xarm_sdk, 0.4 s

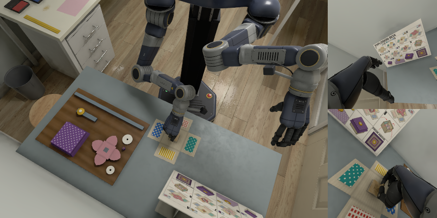R 514 -82 39, 5 -5 -100, 97 -25 6, 0, tips 18 36 106, 19 54 108, 6 45 62, -10 42 56, -22 42 51. L 556 234 381, 0 0 -100, -100 0 0, 96, tips 15 12 123, 21 -106 124, 4 -106 125, -13 -107 122, -28 -104 102. Base. Camera 854 -92 1020, -43 -5 -90, -14 99 1
right.set_servo_cartesian([514.2, -81.8, 38.7, 176.7, 2.2, 75.5])
right.set_gripper_position(0)
right.move_thumb(17.6, 35.6, 106.1)
right.move_index(18.9, 53.5, 108.0)
right.move_middle(6.4, 45.5, 62.4)
right.move_ring(-10.0, 42.3, 55.9)
right.move_little(-21.9, 42.1, 50.6)
left.set_servo_cartesian([556.2, 233.8, 380.6, 179.9, 0.1, -90.0])
left.set_gripper_position(850)
left.move_thumb(15.1, 12.0, 123.1)
left.move_index(21.1, -105.7, 124.2)
left.move_middle(4.0, -106.2, 125.3)
left.move_ring(-12.5, -106.9, 121.5)
left.move_little(-28.1, -104.4, 102.2)
base.move(0.0, 0.0, 0.0)

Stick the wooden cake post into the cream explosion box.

right.set_servo_cartesian([515.5, -82.8, 23.5, 175.0, 3.1, 76.4])
right.move_thumb(19.0, 44.6, 101.9)
right.move_index(20.3, 45.2, 102.2)
right.move_middle(6.4, 45.5, 62.3)
right.move_ring(-10.1, 42.5, 55.8)
right.move_little(-21.6, 42.1, 50.5)
left.set_servo_cartesian([556.2, 234.1, 380.5, 179.9, 0.0, -90.0])
